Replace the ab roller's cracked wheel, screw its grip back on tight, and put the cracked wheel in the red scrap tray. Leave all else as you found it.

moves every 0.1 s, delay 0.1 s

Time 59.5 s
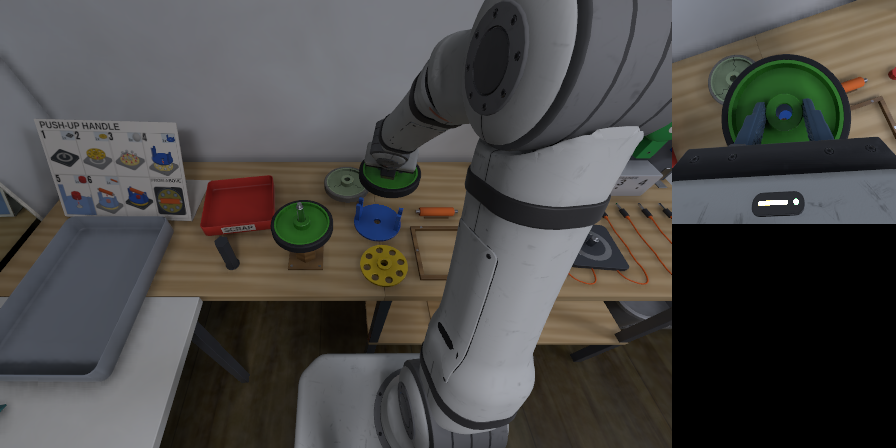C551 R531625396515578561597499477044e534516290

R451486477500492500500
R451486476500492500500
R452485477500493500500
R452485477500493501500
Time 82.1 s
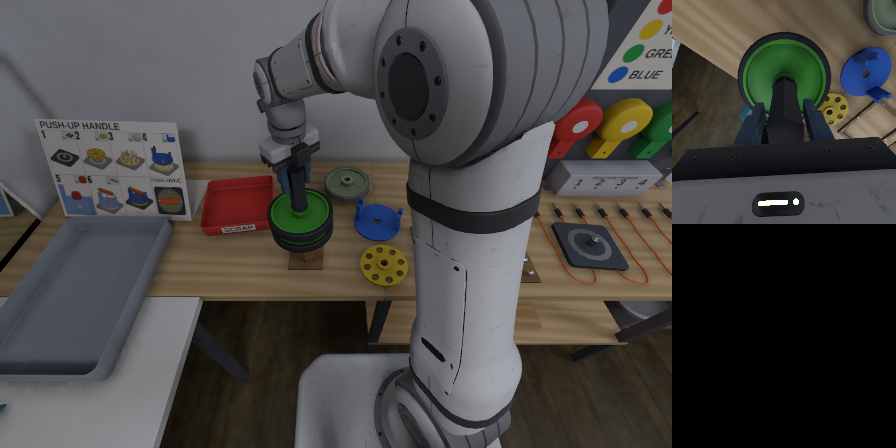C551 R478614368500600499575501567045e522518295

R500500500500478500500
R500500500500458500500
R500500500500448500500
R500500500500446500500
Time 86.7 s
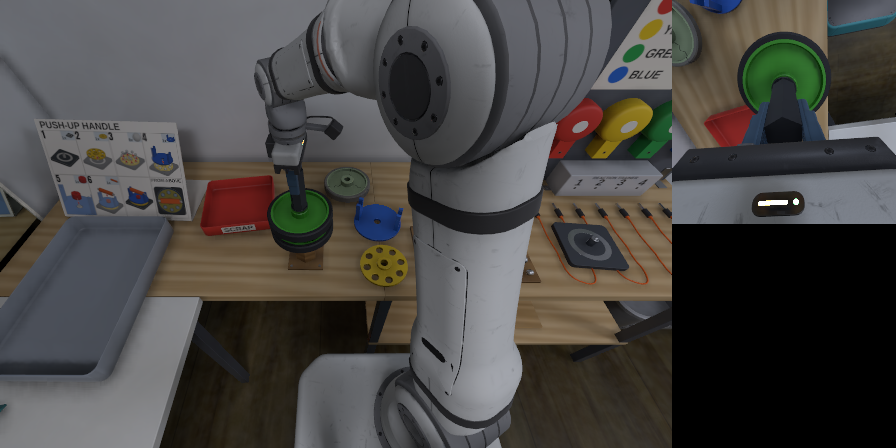C552 R479614368500600499482499402032e522518294

R500500500499554500500
R500500500500554500500
R500500499500554500500
R500500499500554500500
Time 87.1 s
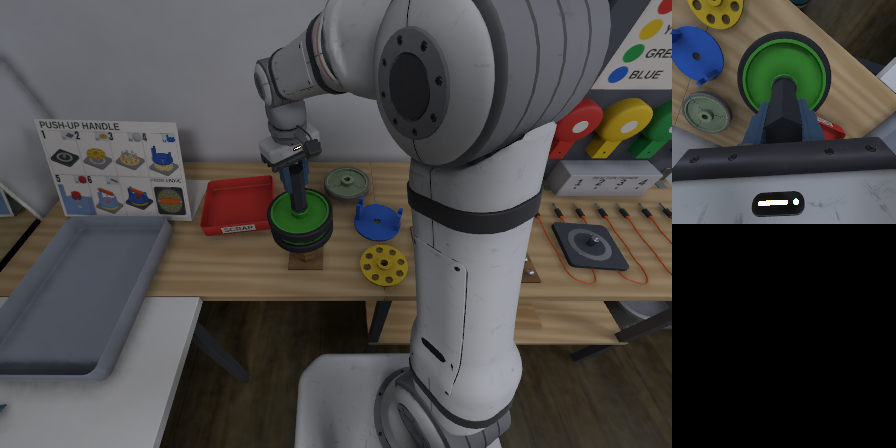C551 R479615368500600499412500453032e522518294

R500500499500554500500
R500500499499554500500
R500500499499554500500
R500500499500554500500
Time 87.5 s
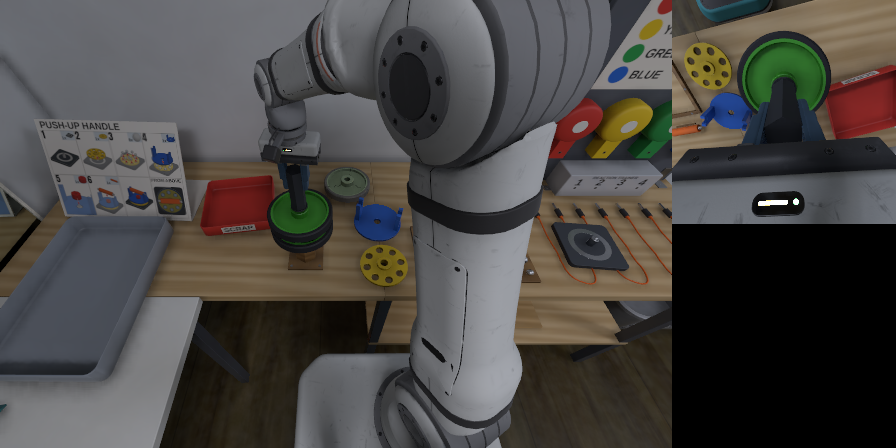C552 R479615368500600499405500532032e522518294

R500500499500554500500
R500500500499554501500
R500500500499553501500
R499500500500554500500
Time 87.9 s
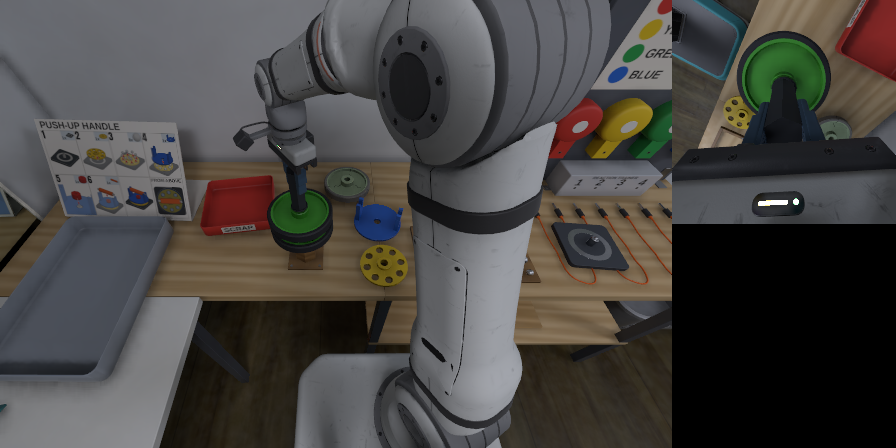C551 R479615368500600499448501585032e522518294

R499500499500554500500
R500500499500554501500
R500500500500554501500
R499500500500554501500
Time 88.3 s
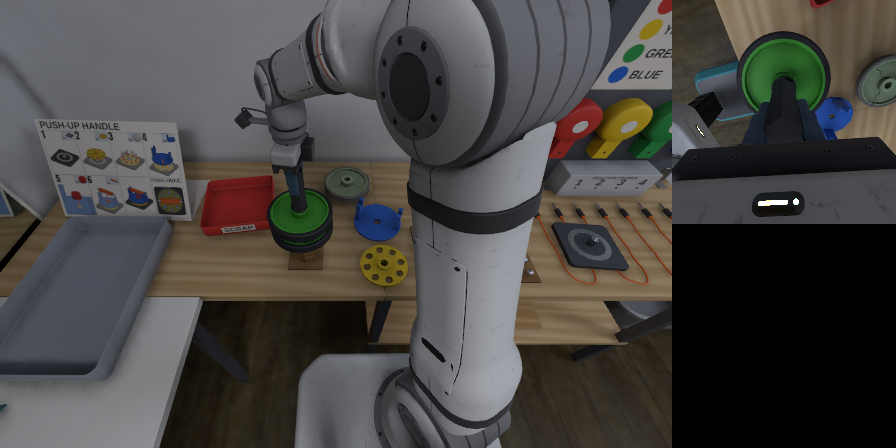C551 R479615368500600499525501597032e522518294

R499500500500550500500
R500500500500532500500
R500500500
hold
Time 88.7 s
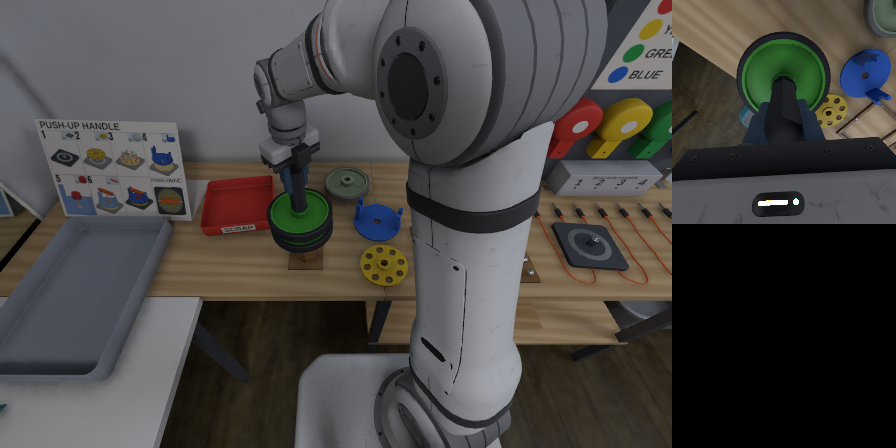C551 R479615368500600499574500567032e522518295

hold
R500500500500500501513
hold
hold
hold
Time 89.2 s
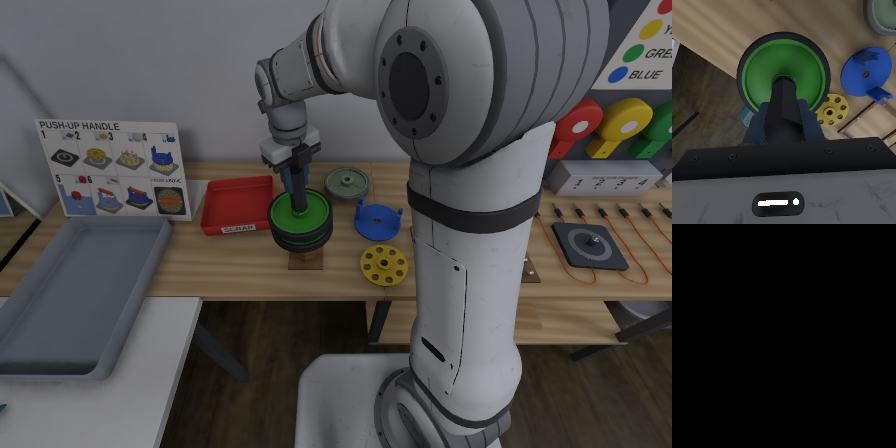C551 R479615368500600499575501567032e522518295

hold
hold
R500500499500500500500
hold
